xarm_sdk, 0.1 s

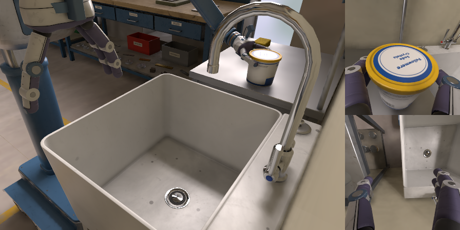R 661 -225 1116, 0 0 -100, 0 100 0, 126, tips 0 -75 146, 12 74 147, -12 74 147. L 744 487 945, 92 -33 -22, -32 -94 7, 98, tips 0 57 146, 12 -57 147, -12 -59 147. Camera 989 -414 1297, -49 66 -57, 80 60 1
right.set_servo_cartesian([661.4, -225.2, 1116.3, 180.0, 0.3, 180.0])
right.set_gripper_position(850)
right.move_thumb(0.0, -74.9, 145.6)
right.move_index(11.5, 73.6, 146.7)
right.move_middle(-11.5, 73.6, 146.7)
left.set_servo_cartesian([743.5, 487.1, 945.2, 163.3, -76.6, -2.7])
left.set_gripper_position(659)
left.move_thumb(0.0, 57.2, 145.5)
left.move_index(11.5, -56.9, 146.8)
left.move_middle(-11.5, -58.5, 147.0)

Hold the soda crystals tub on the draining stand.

right.set_servo_cartesian([661.4, -224.9, 1115.6, 180.0, 0.2, 180.0])
left.set_servo_cartesian([742.6, 488.7, 942.8, 168.0, -73.3, -7.2])
left.set_gripper_position(559)
left.move_thumb(0.0, 11.6, 139.1)
left.move_index(11.5, -17.7, 144.0)
left.move_middle(-11.5, -18.1, 144.0)
